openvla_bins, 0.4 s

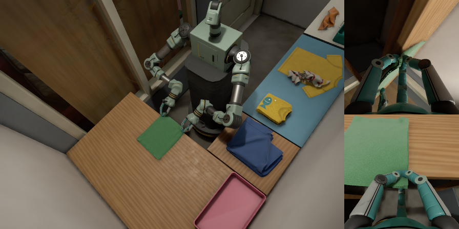R -70 1 1612, -46 85 26, -41 -46 79, 10, tips 0 -6 148, 5 4 149, -23 13 147. L 83 116 1526, -59 75 30, 27 53 -80, 2, tips 0 8 147, 10 -8 148, -7 -1 148. Base. Camera 2204, -16 -45 -88

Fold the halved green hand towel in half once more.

128 128 128 128 128 128 58 128 147 112 103 114 102 156 112 110 128 128 128 128 128 128 71 128 125 126 125 130 123 131 130 124 128 128 128
